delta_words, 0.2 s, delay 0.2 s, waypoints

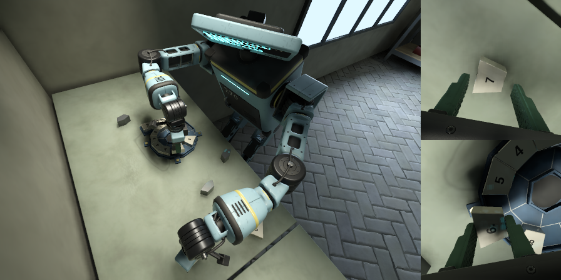R -90 692 514, 0 100 -1, -27 1 96, 40. L 2 717 110, -2 100 1, -60 0 -80, 59. Base. Camera 768, 6 78 63, 100 -8 0

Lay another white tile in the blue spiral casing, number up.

R left 11 down 7 away 8 tipaway 0 close 10 L up 1 near 1 cw 1 close 1 B500500500
